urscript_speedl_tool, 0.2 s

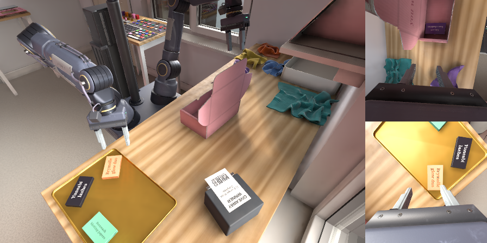R -243 506 440, 5 96 -26, -99 1 -17, 69. L 217 358 841, 12 92 -36, -68 34 65, 50. Base. Camera 606, -2 68 73, 100 3 0

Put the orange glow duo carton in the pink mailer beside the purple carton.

speedl(in_tool([0.023, 0.115, 0.081, -0.06, -0.02, 0.26]), a=5) # right
rq_move(95) # right
speedl(in_tool([0.000, 0.000, 0.000, 0.00, 0.00, 0.00]), a=5) # left
rq_move(138) # left
set_base([0.000, 0.000, 0.00])
